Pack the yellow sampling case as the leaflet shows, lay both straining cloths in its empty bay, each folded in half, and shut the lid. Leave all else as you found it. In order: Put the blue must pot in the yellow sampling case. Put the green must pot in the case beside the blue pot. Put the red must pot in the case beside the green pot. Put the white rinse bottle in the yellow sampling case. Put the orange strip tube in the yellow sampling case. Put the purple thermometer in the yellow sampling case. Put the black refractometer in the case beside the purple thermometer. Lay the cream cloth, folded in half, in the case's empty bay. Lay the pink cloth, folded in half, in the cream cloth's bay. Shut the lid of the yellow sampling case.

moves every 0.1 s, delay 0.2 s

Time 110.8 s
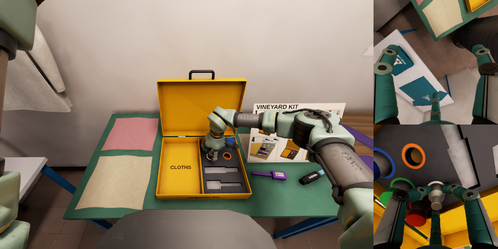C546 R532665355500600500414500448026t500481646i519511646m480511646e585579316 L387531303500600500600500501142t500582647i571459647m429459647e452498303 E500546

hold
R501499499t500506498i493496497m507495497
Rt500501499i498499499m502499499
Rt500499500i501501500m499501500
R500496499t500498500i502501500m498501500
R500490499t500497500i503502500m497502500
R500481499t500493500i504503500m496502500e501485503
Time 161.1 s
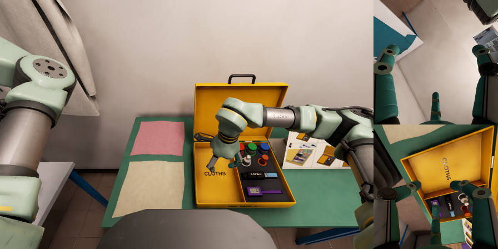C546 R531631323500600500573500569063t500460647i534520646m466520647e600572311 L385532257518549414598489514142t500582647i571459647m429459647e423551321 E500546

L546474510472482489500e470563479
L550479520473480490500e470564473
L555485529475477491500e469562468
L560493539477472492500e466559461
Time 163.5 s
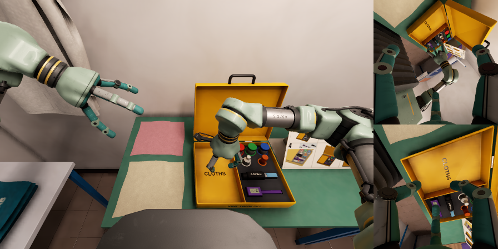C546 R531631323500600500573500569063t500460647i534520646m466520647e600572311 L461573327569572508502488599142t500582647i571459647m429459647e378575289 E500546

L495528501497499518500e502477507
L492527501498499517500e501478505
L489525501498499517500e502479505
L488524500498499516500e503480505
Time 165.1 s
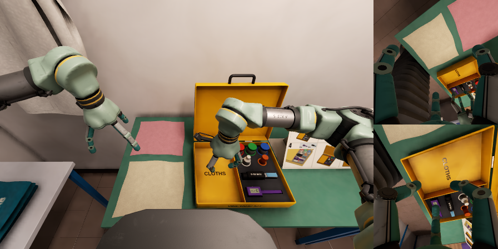C546 R531631323500600500573500569063t500460647i534520646m466520647e600572311 L444603329509600501500499600142t500582647i571459647m429459647e378551292 E500546

L491503499499499504500
L493502499499499503500
L496501499500499502500e503496502
L498500498
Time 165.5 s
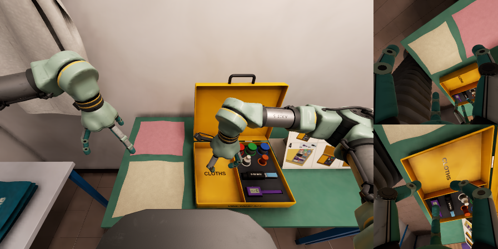C546 R531631323500600500573500569063t500460647i534520646m466520647e600572311 L439605329502600500499500600142t500582647i571459647m429459647e378549292 E500546

hold
L500498498500500501500
hold
hold
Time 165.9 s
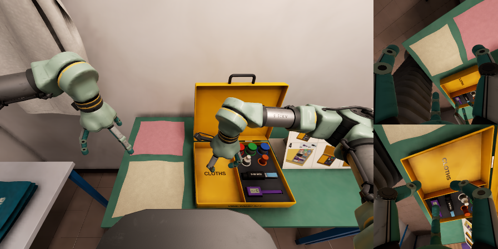C546 R531630323500600500573500569063t500460647i534520646m466520647e600572311 L438606328501600500498500600142t500582647i571459647m429459647e378547291 E500546

hold
L501499499
hold
L501498498
L502498498
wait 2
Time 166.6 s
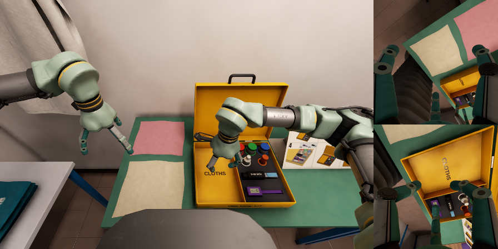C546 R531630323500600500573500569063t500460647i534520646m466520647e600572311 L438606328500600500498500600142t500582647i571459647m429459647e378547292 E500546

hold
R489501494500496500500t500498500i502501500m498501500 L506507503t500498500i498501500m502501500
R476504489500492500500t500497500i503502500m496502500 L511517507500501500500t500490500i491505500m509505500
R459507484500487500500m497502500 L518530513t500488500i490506500m510506500
R449509480500484500500i502501500m498501500 L523538517500502500500t500489500i490506500m510506500
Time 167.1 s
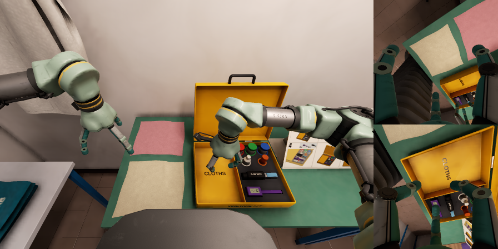C546 R530630323500600500572500569063t500460647i535520646m466520647e600572312 L438606329500600500498500600142t500582647i571459647m429459647e378547292 E500546

R442510478500482500500 L526543519t500493500i491505500m509505500
R440510476500482500500e439511517 L527544520t500494500i490506500m510505500
R439510476501481500500e437511514 L528544519500502499500t500495500i490505500m510505500
R440510475501481500500e436511510 L528544519t500494500i490505500m509506500
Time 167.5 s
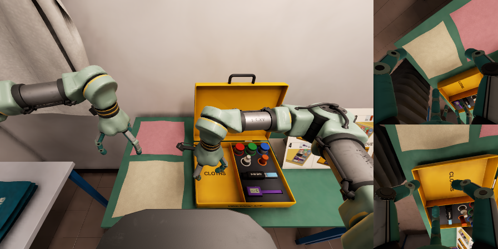C546 R515634317500600500560500580069t500457646i537522646m463521647e585574318 L445617334500600499500501600119t500568647i558466647m442466647e385554299 E500546

R440510475501481501500 L528544519500502500500t500493500i490506500m509506500
R440510475500481501500 L527543519t500492500i490506500m510506500
R440510476500481501500 L524539516501501500500t500492500i491506500m510505500
R440510476500481500500 L519532512501501500500t500492500i496503500m504502500
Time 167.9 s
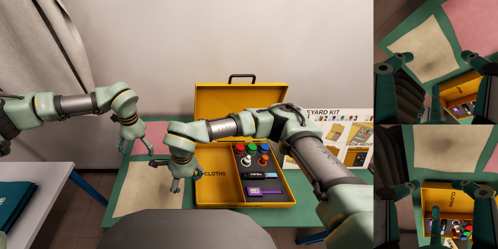C546 R495638309501600501541499591069t500457646i537522646m463521647e564578321 L454633341500600499502501600096t500560647i546473647m453473647e394563306 E500546

R440510476500481500500e437506491 L512521506t500492500i497502500m504502500
R442510476500482500500e439507487 Lt500492500
R450511479500484501500 Lt500498499i495503499m505503499
R460510483501488501500 L501499499t500491498i485508496m514509496
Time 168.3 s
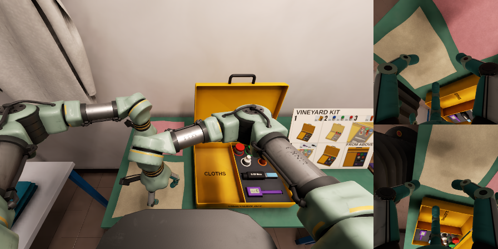C546 R475641302501600501520499598069t500457646i537522646m463521647e541579320 L461645346500600499503501600078t500550647i539478647m461477647e402570310 E500546

R476507489501492501500 Lt500497499i497502499m503502499
Lt500497501i504498501m496498501
Lt500501501
Li505497501
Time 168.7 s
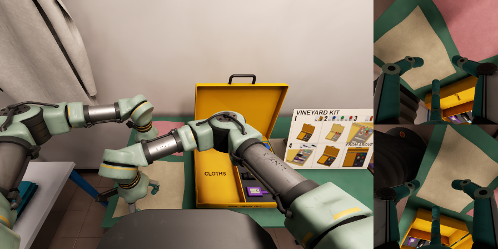C546 R460645296500600501505499600069t500457646i537522646m463521647e527581316 L461646346500600499503501600057t500542646i529483645m471483645e403571311 E500546

R501499499
hold
hold
hold
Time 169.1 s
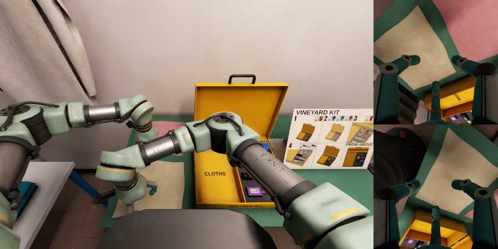C546 R459646296500600501503499600069t500457646i537522646m463521647e526581316 L461646346500600499503501600070t500543647i537479647m463479647e403571311 E500546

L500498499
R502499499
hold
hold
hold
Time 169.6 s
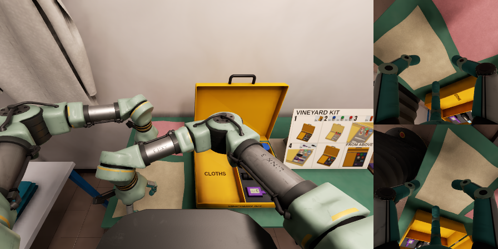C546 R459646296500600501503499600069t500457646i537522646m463521647e526581316 L461646346500600499503501600070t500543647i537479647m463479647e403571311 E500546

hold
R501503499e501505500 L501503499e501505501
R501510499e501513500 L501510499e501512501
R501520499e501522500 L501520499e502522501
R501528499e501529500 L501528498e502529500
R501532499e501531499 L501532499e502533500
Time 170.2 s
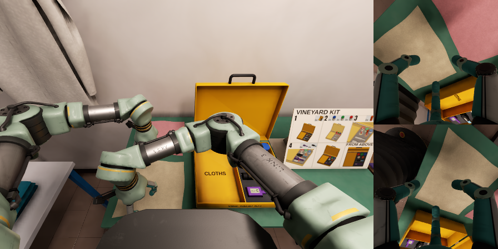C546 R459646296500600501503499600069t500457646i537522646m463521647e526581316 L461646346500600499503501600070t500543647i537479647m463479647e403571311 E500546

R501529499e501529499 L501529499e502530500
R501524499e501525500 L501524499e502526501
R501522499e501524501 L502521498e501524501
R502524499e501526501 L501523498e501527501
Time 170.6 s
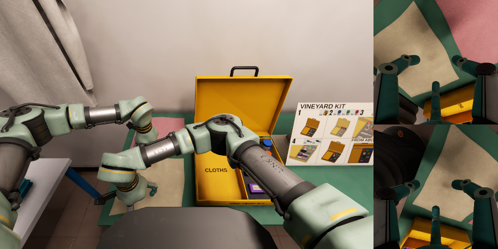C546 R459648296500600501503499600069t500457646i537522646m463521647e526583315 L461648346500600499503501600070t500543647i537479647m463479647e403572310 E500546

R501523499e500527501 L501523498e501527501
R501518499e500523501 L501518499e500524501
L501510499
R501503499
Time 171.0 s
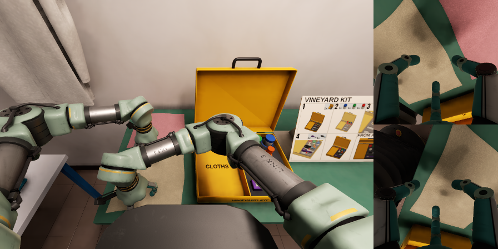C546 R460647296500600501503499600069t500457646i537522646m463521647e526582316 L461647346500600499503501600070t500543647i537479647m463479647e403572311 E500546

hold
L501499499
hold
hold
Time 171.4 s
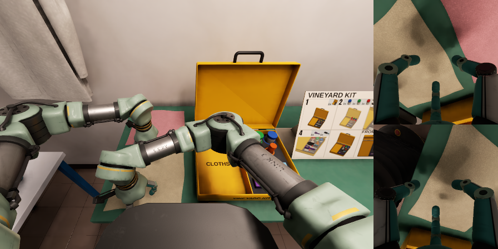C546 R460645296500600501503499600069t500457646i537522646m463521647e526581316 L461645346500600499503501600070t500543647i537479647m463479647e403571311 E500546

R501507500500499500500 L500507501
R501515501 L500515502500499500500
R502521501500499500500 L500521503
R502521501 L500521503
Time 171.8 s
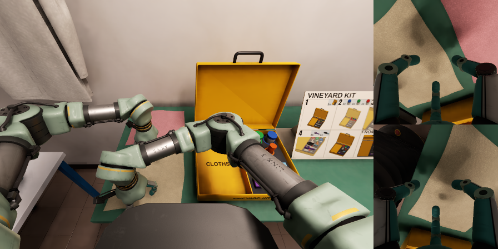C546 R459646296500600501503499600069t500457646i537522646m463521647e526581316 L461646346500600499503501600070t500543647i537479647m463479647e403571311 E500546

R501517500 L500517502
R501512500 L501512500
R501506499 L501506499
R501502499
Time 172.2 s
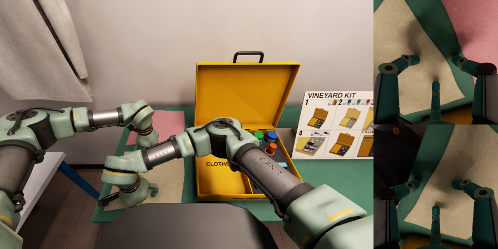C546 R460653296500600501502499600069t500457646i537522646m463521647e527585315 L461653348500600499502501600070t500543647i537479647m463479647e404576311 E500546

hold
hold
R501502500t500508500i493496500m507496500 L501503498t500492500i493504500m507504500
R501502501t500512500i490494500m510494500 L501503497t500488500i490506500m510506500
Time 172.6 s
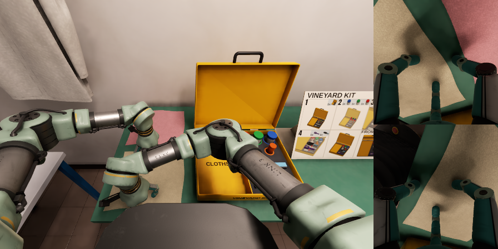C546 R460654297500600502502498600069t500457646i537522646m463521646e526586315 L461654348500600499502501600070t500543647i538479646m463479647e404576311 E500546

L501503496t500488500m511506500
R501503502t500512500i490494500m499500500 L500504497t500488500i500498500m500499500
R500503501499499500500t500512500i490494500m499501500 L499504497t500488500
R500503502t500512500i492496500m499502500 Lt500488500
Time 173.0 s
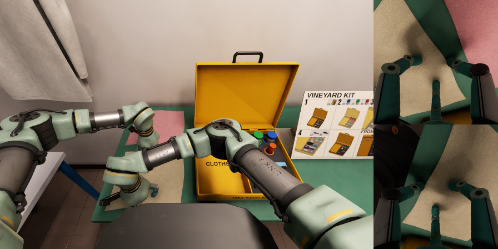C546 R460654298500600502502498600055t500468647i530518647m465519647e526586315 L461654348500600499502501600056t500531647i534482647m466482647e404576311 E500546

R501504502t500513500i501500500 L499504495t500487500
R503504502t500508500i498498500m502500500 L499505493t500493498i495503499m506503499
R503504502t500508496i486491495m516493497 L499505492t500487493i481512494m519511494
Rt500516491i474484488m527486491 L500505492t500480488i470518488m530518488
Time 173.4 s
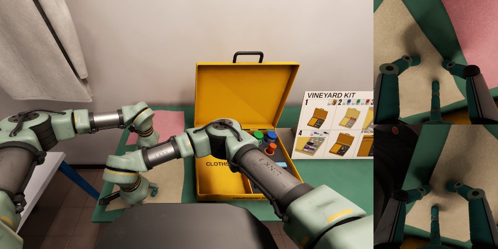C546 R459654298500600501501499600046t500480647i527516647m463520647e526586315 L461654348501600500502500600053t500521648i535479647m465479647e404576311 E500546

R503504503t500522487i467481482m534482486 Lt500481489i469516487m532516486
R500503501t500516491i477487486 L500501497t500486493i480511491m521512490
R500500501t500512494i484490491m515492493 L500499497t500490497m512507495
R501499501t500513494 L500499496i488508495
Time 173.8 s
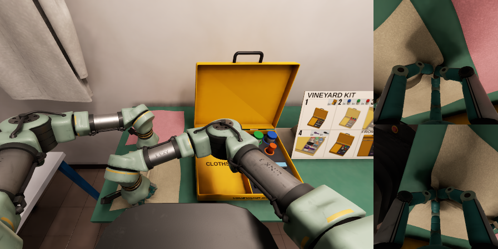C546 R460655299501600501502499600004t500494640i509506640m488507639e527586315 L461656346500600499502501600005t500504638i512493639m488493639e403577310 E500546

R501499502i483489490 L501499496t500488495i486509493m514509493
R501500503t500514492i482488488m512494493 L501501495t500484493i483511491m517510491
Rt500515492i481487488m513493493 Lt500483492i482511490m518511490
R501501504 L500502495t500482490i482512488m518511488
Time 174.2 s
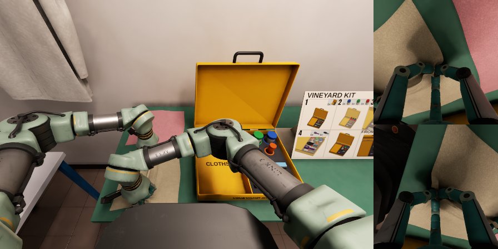C546 R460655299500600500501500600004t500494642i509507641m488506640e527586315 L461655345500600500502500600004t500504642i511493641m489493641e403577310 E500546

Rt500516491m514493492 L500503494
R501502504t500517490i480487486m515493491 L500503494t500484490i483512488m517512488
Rm515492490 Lt500485491i484512489m516512489
Ri479486486
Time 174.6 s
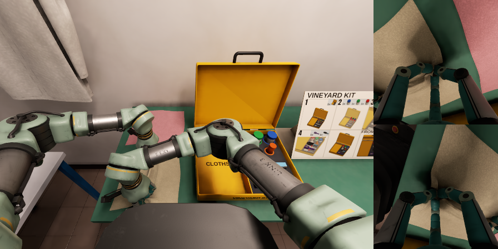C546 R459655300500600500501500600004t500494643i509507642m488506641e527586315 L461655345500600500502500600004t500502643i511491643m489491643e403577310 E500546

Li484511490
Ri479486485 Lt500486492i485511490m515511490
Rt500518490
Lt500487493i486510491m514510491
Rt500518489 Li487510492
Rt500518489m516492490 Lt500488493i488510492m513510492
Rm516492489 Lt500489494i488509493m512509493
Ri478485485 Li489509493m511509493
Lt500486492i485511490m515511490
R501503504 L500504495t500482488i480514485m520514485
Ri478485484 L500504494t500481488
R501503505t500519488 Lm520514485
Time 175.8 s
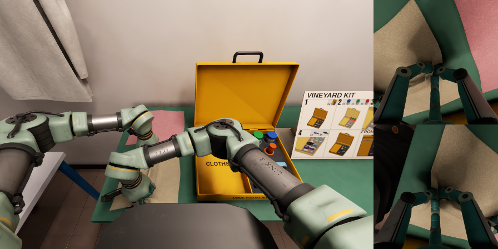C546 R459655300500600500501500600003t500494644i508507643m488506642e527586315 L460655345500600500502500600004t500502644i511491644m489491644e402577310 E500546

R501501505m516492489 L500502493
R502497505 L500498494i480515485
R502491504 L500493495
R502484502e502494503 L501486497m521515485
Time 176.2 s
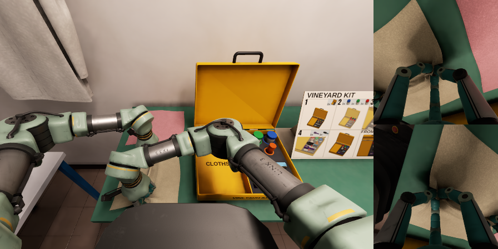C546 R459655301500600500501500600003t500495644i508507643m488506642e527586315 L460655344500600500502500600004t500501644i511491644m489491644e402577310 E500546

R501478499m516491489 L501479498i479515484
R501475498 L502474498m521515484
R501475498 L501475498t500481487
L501483499
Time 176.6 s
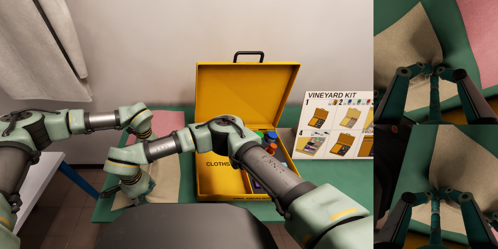C546 R460650301500600501502499600003t500495644i508508643m489506642e528583316 L461650343500600499502501600004t500501644i511491644m489490644e402575309 E500546

R501491499 L501491499
L501496499
hold
hold
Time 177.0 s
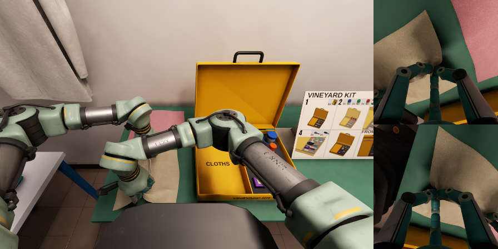C546 R460645301500600501502499600003t500495644i508508643m489506642e528580317 L461645343500600499502501600004t500501644i511491644m489490644e401571310 E500546

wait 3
R502490501 L502490501500499500500
R504481503 L504480503
R507469506 L506468506
R509461507500499500500 L508460508500499500500
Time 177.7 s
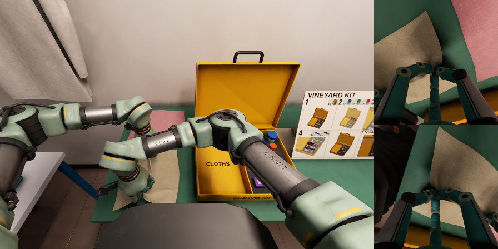C546 R460644301500600501502499600003t500495644i508508643m489506642e528579317 L461645343500600499502501600004t500501644i511491644m489490644e401571310 E500546

R511456509 L510456509
R515456509e514473508 L513456510500499500500
R524462511500499500500 L521462511
R534470512 L531469513500499500500
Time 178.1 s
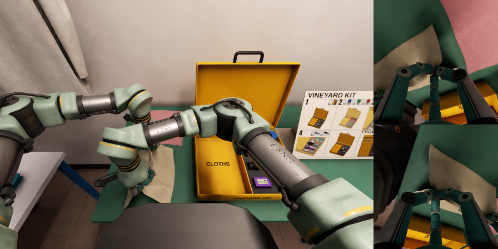C546 R462633304500600501501499600003t500495644i508508643m489506642e530571320 L463633346500600499501501600004t500501644i511491644m489490644e402564312 E500546

R543478514500498500500 L541478515500499500500
R548484515 L547483515500498501500
R551488513 L550488514
R552492511500499499500e551496503 L550491512500499500500
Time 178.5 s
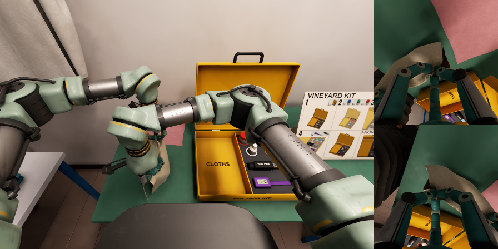C546 R472623308500600501500499600003t500495644i508508643m489506642e540564323 L471623350501600499500501600004t500501644i511491644m489490644e411558316 E500546

R552497506e549498500 L551497508501499498500
R552501503500500497500e547501498 L551501504501500497500
R552504500500500497500e546499496 L552504501501500497500
R552507499500500496500e545501494 L552506500500500497500
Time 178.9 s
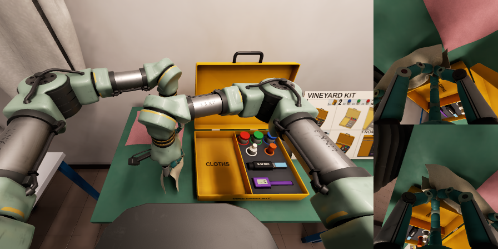C546 R488620312500600501498499600003t500495644i508508643m489506642e556561324 L487620355500600499498501600004t500501644i511491644m489490644e425556321 E500546

R550509499500500496500 L551509500500500496500
R548511499500500496500 L548511500500500496500
R544515499500500495500 L544515499501500495500
R541518499500500495500 L541517499501500495500
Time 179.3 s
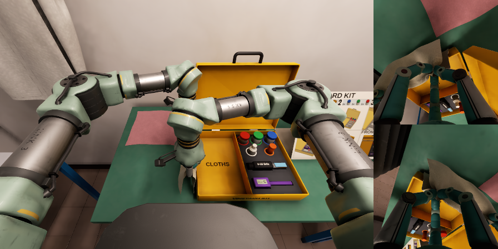C546 R505623313504600501498499600003t500495644i508508643m489506642e571562323 L504623356504600499498501600004t500501644i511491644m489490644e440559323 E500546

R538519499500500494500 L538519499501500494500
R537520499500500494500 L536520500501500494500
R535521498500500494500 L534521500500500494500
R532522498500500494500 L532522500500500494500
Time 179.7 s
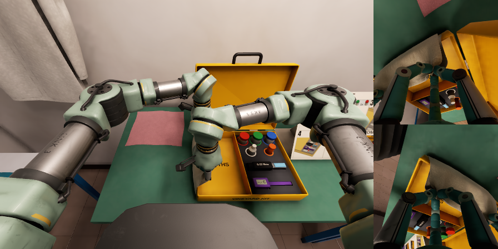C546 R519629313509600501498499600003t500495644i508508643m489506642e583563320 L518629356509600499499501600004t500501644i511491644m489490644e451565323 E500546

R529523498500500494500e516510493 L529523500500500493500
R527523498500500493500e513512494 L527523500501500493500
R524523498500500493500 L524523500501500493500
R522522498501500494500 L522522500501500494500
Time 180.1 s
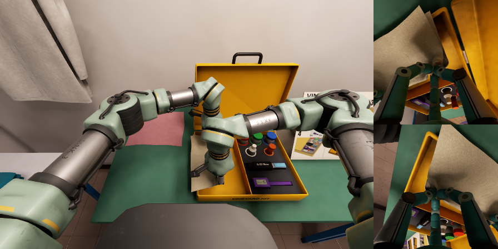C546 R531636313516599501498500600003t500495644i508508643m489506642e589565317 L530636357516599499499502600004t500501644i511491644m489490644e460572321 E500546

R519522497501500495500 L519522500501500495500
R516521497501500496500 L516521500500499496500
R513518497500500497500 L513517500500499497500
R510514498500500497500 L509513500500500497500
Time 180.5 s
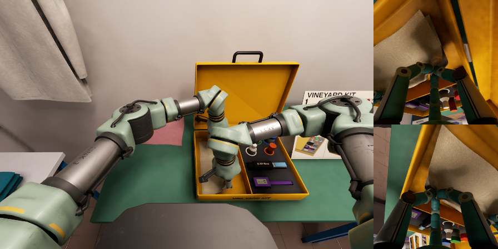C546 R539644313523597501498499600003t500495644i508508643m489506642e593568315 L538644357523597499499501600004t500501644i511491644m489490644e466578319 E500546

R506508498 L505508499501500498500
hold
R500500499 L500500499
hold
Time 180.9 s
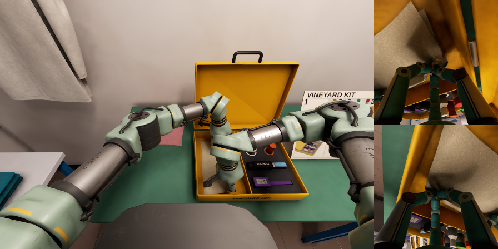C546 R543649312526597501498499600003t500495644i508508643m489506642e593570315 L542649358526597499499501600004t500501644i511491644m489490644e470581317 E500546

hold
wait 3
R498499499 L498498498
R497499499 L497498498
hold
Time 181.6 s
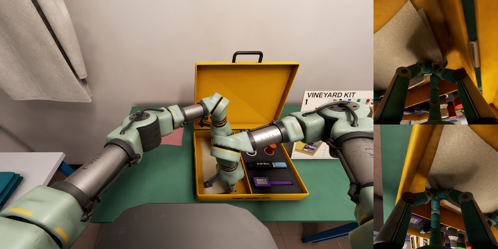C546 R543649312526597501498499600003t500495644i508508643m489506642e594570314 L542650358526597500498501600004t500501644i511491644m489490644e470582317 E500546

hold
hold
hold
Rt500515490i481486486m514492490 Lt500485490i482514487m518514487
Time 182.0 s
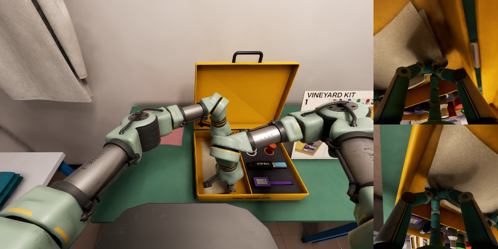C546 R543650312526597501498499600003t500495644i508508643m489506642e593570315 L542650358526597500498501600004t500501644i511491644m489490644e470582317 E500546

R500498500t500503497i493493495m506497497 L499498498t500499497i492508495m508508495
Rt500488502i507501502m495503503 L499498497t500516501i504501501m496501501
R500497501t500483503i512504504m491506505 L500497497t500519502i509497503m491498503
R502496501t500482503i514506504m490507505 L502496496t500521502i510495503m490495503
R504495502t500490501i509504502m494504502 L504494496t500511502i507496502m493496502
R506491501t500497500i503502501 L506491496t500504501
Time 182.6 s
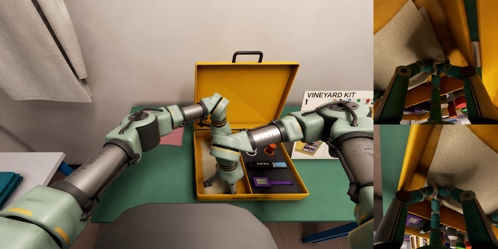C546 R543649313526597501498499600020t500482646i515509645m483509645e593570315 L542649357526597500498501600019t500517645i516491645m484491645e469582317 E500546

R506487500t500501500 L506486497
R504478499500500501500 L504478498500500501500t500499500
R501470498500500503500 L500469498500500502500
R494460495500500506500 L494460496499500506500
